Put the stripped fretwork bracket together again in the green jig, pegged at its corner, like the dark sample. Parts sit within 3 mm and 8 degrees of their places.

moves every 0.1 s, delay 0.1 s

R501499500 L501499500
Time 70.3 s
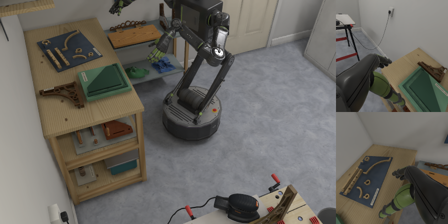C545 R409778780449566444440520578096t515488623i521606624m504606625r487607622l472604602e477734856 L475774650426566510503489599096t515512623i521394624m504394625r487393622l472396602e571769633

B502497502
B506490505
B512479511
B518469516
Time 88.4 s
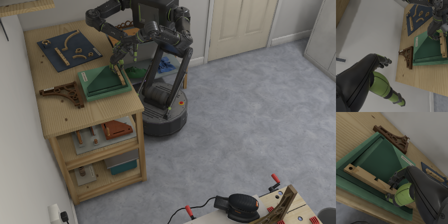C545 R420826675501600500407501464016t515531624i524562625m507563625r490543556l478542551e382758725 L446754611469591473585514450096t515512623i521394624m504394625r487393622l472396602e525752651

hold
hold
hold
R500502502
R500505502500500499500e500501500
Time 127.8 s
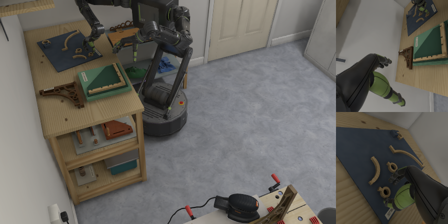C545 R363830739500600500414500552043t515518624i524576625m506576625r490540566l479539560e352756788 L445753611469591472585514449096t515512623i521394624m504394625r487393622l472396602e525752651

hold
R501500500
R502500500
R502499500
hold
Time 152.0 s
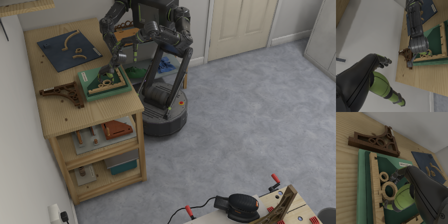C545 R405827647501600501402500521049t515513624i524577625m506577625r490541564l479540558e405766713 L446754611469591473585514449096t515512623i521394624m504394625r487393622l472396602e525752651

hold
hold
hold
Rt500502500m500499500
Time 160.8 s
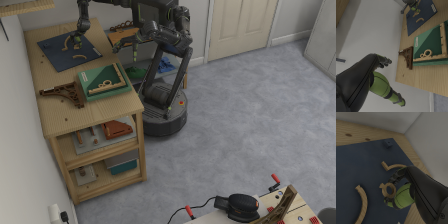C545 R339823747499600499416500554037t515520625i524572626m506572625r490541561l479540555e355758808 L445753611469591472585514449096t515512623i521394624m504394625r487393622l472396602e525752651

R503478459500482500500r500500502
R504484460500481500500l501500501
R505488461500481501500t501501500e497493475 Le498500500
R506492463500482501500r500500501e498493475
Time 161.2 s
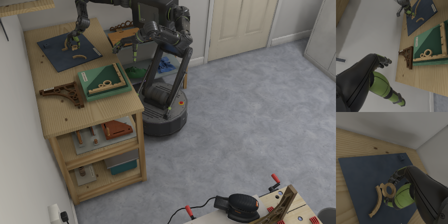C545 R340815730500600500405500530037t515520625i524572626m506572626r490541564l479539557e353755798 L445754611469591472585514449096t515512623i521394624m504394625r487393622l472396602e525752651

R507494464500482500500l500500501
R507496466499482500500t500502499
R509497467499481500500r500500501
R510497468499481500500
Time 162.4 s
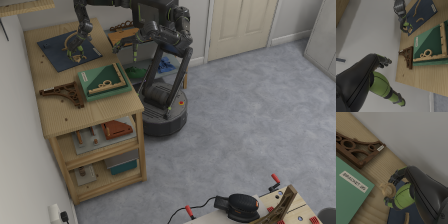C545 R353812690500600499414500449037t515520624i523572625m506572625r490541563l478539557e353751777 L445754611469591472585514449096t515512623i521394624m504394625r487393622l472396602e525752651

R519499481499482500500m500494499l501501498
R520499483499482500500t501511498m500495499r500500497l500500498
R521499484499481500500t500509498i499495499m500496499r500500497l500500498
R521499485500481500500t500507499i499496500l500500498e502498491
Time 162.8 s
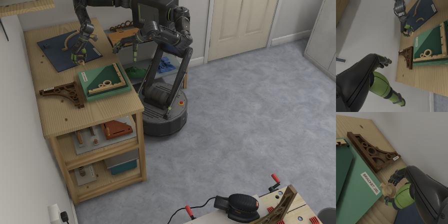C545 R361812681500600499431499428035t515521624i524572625m507572625r490541560l479540554e354752773 L445754611469591472585514450096t515512623i521394624m504394625r487393622l472396602e525752651

R523499487500482500500t500506499i499497500m500497499r500501498l500501498e502497491
R524500488499482500500t500505500r499502500l500501500e502498492
R525501490499482499500t500504500i500498500m500498500l500500501e502501492
R526501492500482499500t500504500m500499500r500500502l501499502
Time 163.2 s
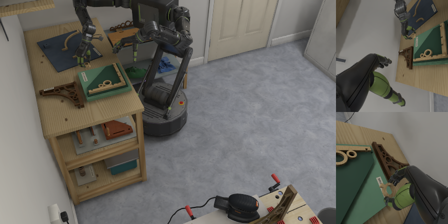C545 R371813675500600499453499412036t515520624i524572625m507572625r490542558l478541552e354751769 L445754611469591472585514450096t515512623i521394624m504394625r487393622l472396602e525752651

R526500493500482500500t500503500i500499500r500499503l501499502
R527501494500482500500r500499503l501499503
R529501495499481500500t500502499r500499503
R530501496499481500500l500500502
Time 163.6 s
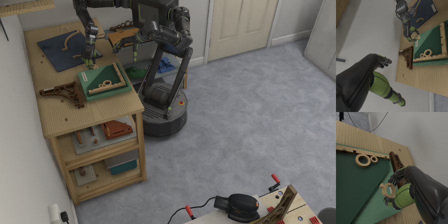C545 R382813672500600500479500402037t515520625i524572626m507572626r490541561l479540555e355752766 L445753611469591472585514449096t515512623i521394624m504394625r487393622l472396602e525752651

R531502498500482499500r500500502l500500502
R532503500500482499500i500499500
R533505502500482500500t501504500e504499489
R534506503500481500500t501505499i500498499
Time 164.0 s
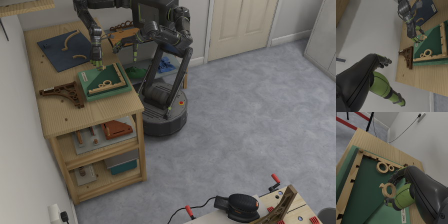C545 R396815671501600499507499400037t515520624i524572626m507572626r490541563l479540558e356753762 L445754611469591472585514450096t515512623i521394624m504394625r487393622l472396602e525752651

R535508504500481500500m500498499r500500499l500500499
R534511505500483499500
R525516504500487499500t500505500m500497499r500500498l500500498
R516517503499492500500t500509499i499496500m500496499r500500498
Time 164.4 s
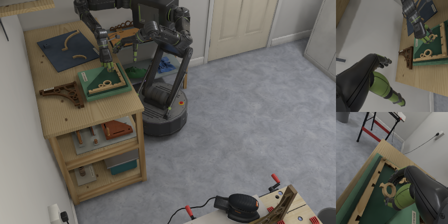C545 R410819672501600500533499405036t515521624i524572625m507572625r490541563l478540557e358754757 L446753611469591472585514449096t515512623i521394624m504394625r487393622l472396602e525752651

R507512503t501512498i499494499m499494498r500500497l501501498
R502503502500499500500l501501498
R500499501t501508499i499496499m500496499r500501497l501501498
Rt500506499m500497499l500501498
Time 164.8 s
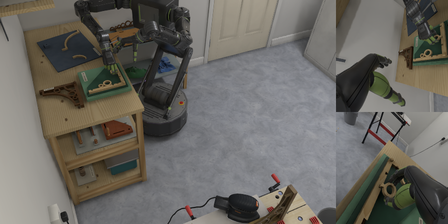C545 R413824672500600499537499407035t515521624i524572625m506571625r490541560l479541554e359757755 L445754611469591473585514449096t515512623i521394624m504394625r487393622l472396602e525752651

Rt500505500i500497500m500498500
Rt500504500i500498500r500500501
R500499502l500499501
Rt500503500m500499500r500500502l500499502
Ri500499500r500500503l501499503
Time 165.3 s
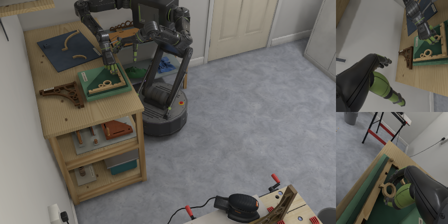C545 R413824672500600499537499407036t515520625i524572626m506572625r490541559l478541553e359757755 L445754611469591473585514449096t515512623i521394624m504394625r487393622l472396602e525752651

R500499501r500499503
Rt500502500l501499502
Rt500502499r500499502l500499502
hold
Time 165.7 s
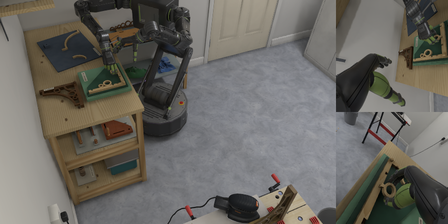C545 R413824673500600499537499407037t515520625i524572626m506572626r490541562l479540556e359757755 L445754611469591473585514450096t515512623i521394624m504394625r487393622l472396602e525752651

R500500501
Rr500500501l500500501
R501501500
R501501500
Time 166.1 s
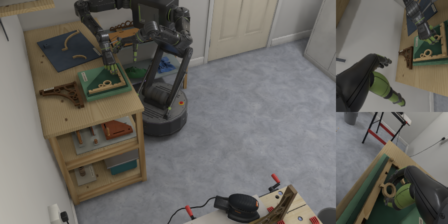C545 R412824673500600499537499407037t515520624i524572626m506572625r490540564l479539558e359757755 L445754611469591473585514449096t515512623i521394624m504394625r487393622l472396602e525752651

R500501501t499503500
R500501501r500500499l500500499
R500501501
R500501501t500503500
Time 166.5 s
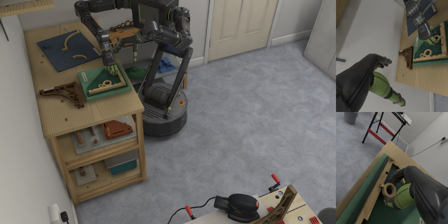C545 R412825672500600499537499407037t515520625i524572626m506572625r490540564l479539558e359758755 L445754611469591473585514449096t515512623i521394624m504394625r487393622l472396602e525752651

hold
Rt501502500
hold
Rr500500501l501500501
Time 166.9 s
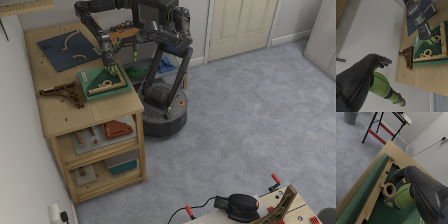C545 R412825672500600499537499407037t515520625i524572626m506572626r490540563l478539557e359758754 L445754611469591473585514449096t515512623i521394624m504394625r487393622l472396602e525752651

R501500501
R501502502500500501500
R501504502
R501505501499501501500m500499500
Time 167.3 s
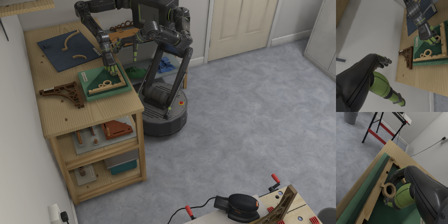C545 R412826672500600499537500407037t515520625i524572626m506572626r490540564l479539558e359758754 L445754611469591473585514449096t515512623i521394624m504394625r487393622l472396602e525752651

R501504501499501501500
R501501501500500501500
hold
Rr500500501
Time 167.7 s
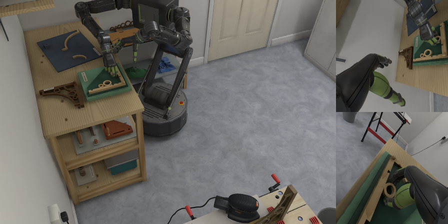C545 R413828672498600499537500407037t515520625i524572626m506572626r490540564l479539558e360759754 L445754611469591473585514449096t515512623i521394624m504394625r487393622l472396602e525752651

hold
Rt500501500i500499500
Rt500501500i500500501m500500501r500500499
Rt500498500i500502500m500502500r500500499
Rt500496500i500505500m500505500
Rt500494499i500507499m500506499
Rt500496500r500500501l500500501
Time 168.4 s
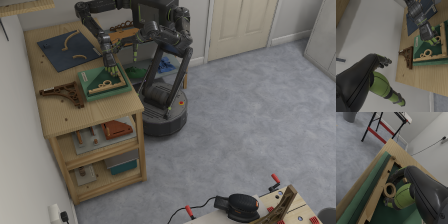C545 R413828672498600499537500407043t515517625i524575626m506575626r490540564l479539558e360759754 L445754611469591473585514449096t515512623i521394624m504394625r487393622l472396602e525752651

Ri500502500
Rt500501500
Rt500501500r500500501
hold
R500494501
R500485501e499490500
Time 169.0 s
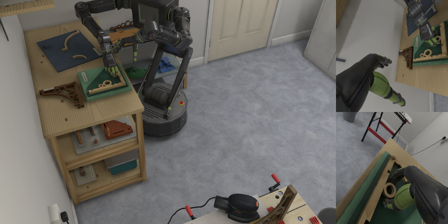C545 R413828672498600499537500407048t515515625i524579626m506579625r490540566l479539559e360759754 L445754611469591473585514449096t515512623i521394624m504394625r487393622l472396602e525752651

R500483501e499488502
hold
R501498502
hold
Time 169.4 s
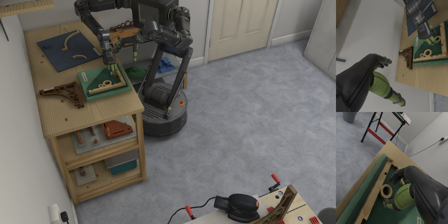C545 R413823672498600499537500407048t515515625i524579626m506579625r490540566l479539559e359756754 L446754611469591472585514449096t515512623i521394624m504394625r487393622l472396602e525752651

hold
R490487504498502500500t500512500i500487500m500488500
R480476508496503501500
R471475513490504502500t500508500i500494500m500492500
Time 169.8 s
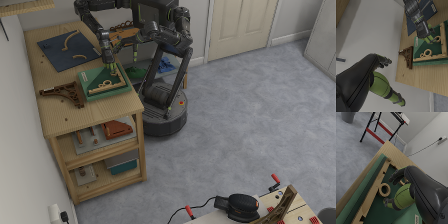C545 R410820673498600497535498406038t515520625i524573626m506573626r490540566l479539559e359755756 L446754611469591473585514449096t515512623i521394624m504394625r487393622l472396602e525752651

R467481517485505504500t501510497i499494498m500495498r500500499
R467487518483506505500t500503500i500498500m500498500r499500500
R470490518483505506500t500508498i499492499m500495499r500500499
R469492521484506507500t501516495i499490497m500491497r500500497l500500498
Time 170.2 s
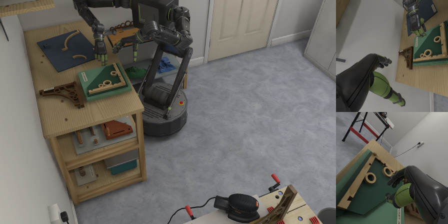C545 R396812679491597476529480406021t515530624i524565625m506566625r490540566l479539559e353756774 L445753611469591472585514449096t515512623i521394624m504394625r487393622l472396602e525752651

R465493524486507507500t500498501i500501500m500500501r500500501l500500501
R461495528492507505500m500503501r500500501l500500501
R459496532498508503500t499489503e504494547
R459497535501509502500
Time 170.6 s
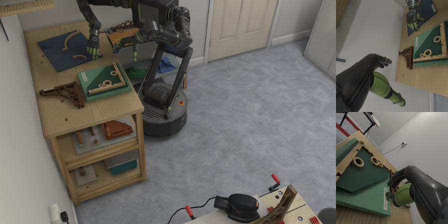C545 R380809690479590463522467408019t515531624i524564625m506564625r490540566l479539560e353760796 L445753611469591473585514449096t515512623i521394624m504394625r487393622l472396602e525752651

R461499536502509502500
R463503538505508500500
R465504538508508497500
R469505535511507493500
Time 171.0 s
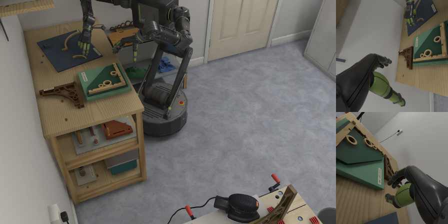C545 R362810706475592470510472405022t515528624i524565625m506565625r490540566l479539560e357758815 L445753611469591472585514449096t515512623i521394624m504394625r487393622l472396602e525752651

R475506531513506490500
R478508530513505488500
R479512530513505487500
R480521532511505488500
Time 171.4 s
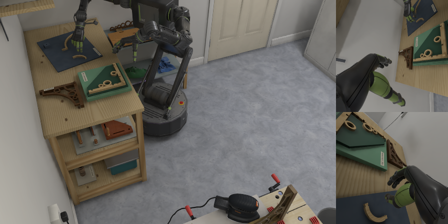C545 R351814721488599489498489401022t515528624i524565625m506565625r490540566l479539560e361758824 L445754611469591472585514449096t515512623i521394624m504394625r487393622l472396602e525752651

R482529532508505490500
R487533525505504494500
R493530515
R498518506500501500500
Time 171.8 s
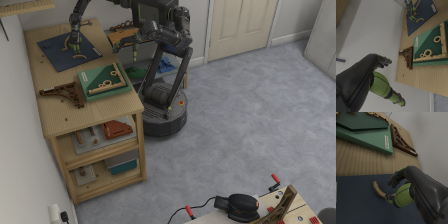C545 R345827733500600500491500400022t515528624i524565625m506565625r490540566l479539560e363758827 L445753611469591472585514449096t515512623i521394624m504394625r487393622l472396602e525752651

R501505501
R502499500
hold
hold
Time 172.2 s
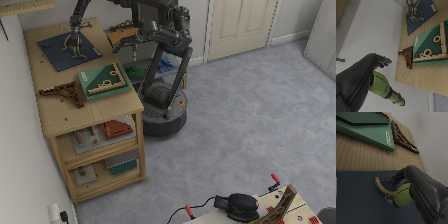C545 R345830733500600499491499400022t515528624i524565625m506565625r490540566l479539560e363758827 L445753611469591472585514449096t515512623i521394624m504394625r487393622l472396602e525752651

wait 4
R502502500
R502507500
R502509500
R501508500
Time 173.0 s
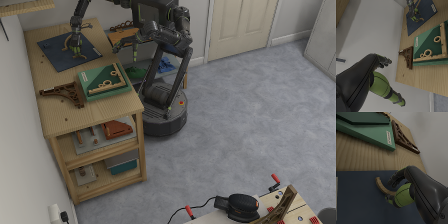C545 R345832733500600499490499400022t515528624i524565625m506565625r490540566l479539560e363759827 L445753611469591472585514449096t515512623i521394624m504394625r487393622l472396602e525752651

R501506500
R501505500
hold
hold
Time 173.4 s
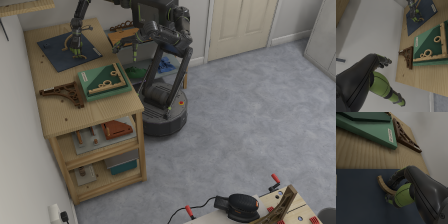C545 R345835733500600499491499400022t515528624i524565625m506565625r490540566l479539560e362759826 L445753611469591472585514449096t515512623i521394624m504394625r487393622l472396602e525752651

hold
Rt500505500i500495500m500496500
hold
Ri500495500m500496500
Rt500504500i500495500m500496500
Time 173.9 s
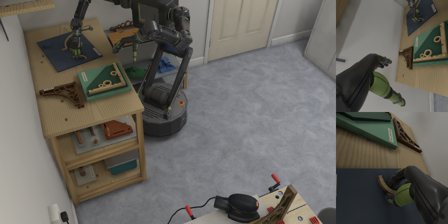C545 R345836733500600499491499400016t515531624i524562626m506563625r490540566l479539560e362759826 L445753611469591472585514449096t515512623i521394624m504394625r487393622l472396602e525752651

Rt500499500i500499500m501500500
Rt501509497i499495498m500496498r500500499l500500499
Rt502521492i498490496m500491496r500500497l500500497
Rt504531486i497484494m499485493l501500497
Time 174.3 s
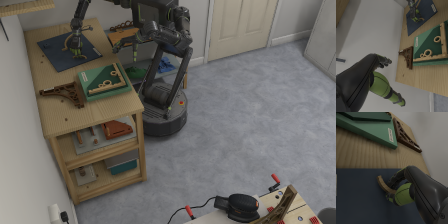C545 R345835733500600499490499400010t515534624i524559625m506560625r490540566l479539560e362759826 L445753611469591472585514449096t515512623i521394624m504394625r487393622l472396602e525752651

Rt504531485i497483493m499485493r500500497
Rr500500497l501501497
Rt503528487i498485494
Rt503526488i498486494m499487494r500500497
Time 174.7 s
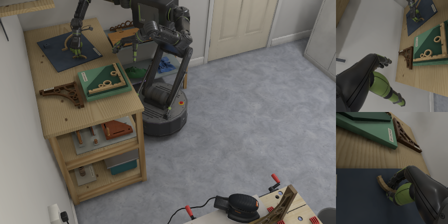C545 R345835733500600499490499400006t515537623i523557625m507559624r490540562l479539556e362759826 L445753611469591472585514449096t515512623i521394624m504394625r487393622l472396602e525752651

Rt502523490i498487495m499489495r500500497l500500498
Ri497488495l501498500
hold
hold
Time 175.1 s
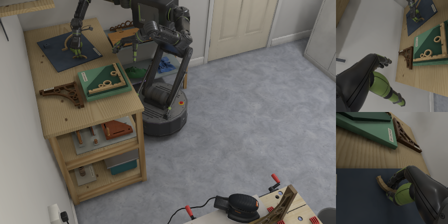C545 R345835733500600499490499400006t515537623i524557625m507559624r491540559l479539554e362759826 L445753611469591472585514449096t515512623i521394624m504394625r487393622l472396602e525752651

Rt503523490
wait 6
R501492501
R502483500
R503471496500499500500
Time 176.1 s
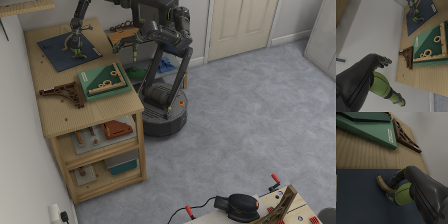C545 R345834733500600499490499400006t515537623i524557625m507559624r491540559l480538554e362759826 L445754611469591472585514449096t515512623i521394624m504394625r487393622l472396602e525752651

R506463490500497500500
R511462478500493500500
R518466466500490500500
R522475458500487500500e482496464
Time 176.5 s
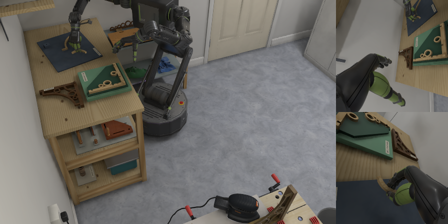C545 R348819727500600499498499400006t515537623i524557625m507559624r491540559l480538554e362758825 L445753611469591472585514449096t515512623i521394624m504394625r487393622l472396602e525752651

R525484456500485500500e483493458 Le499499500
R528490455500485500500
R530493455499484500500
R532495456499484500500
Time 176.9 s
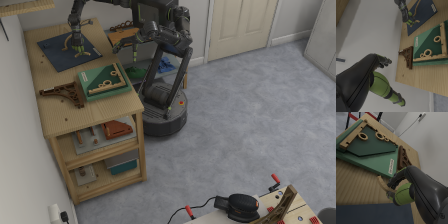C545 R359813707500600499519499402006t515537623i524557625m507559624r491540559l480538554e355756808 L445754611469591473585514450096t515512623i521394624m504394625r487393622l472396602e525752651

R533496457499484500500
R535497458499483500500e498497449 Le499499500
R536497459499483500500
R537498461498483500500
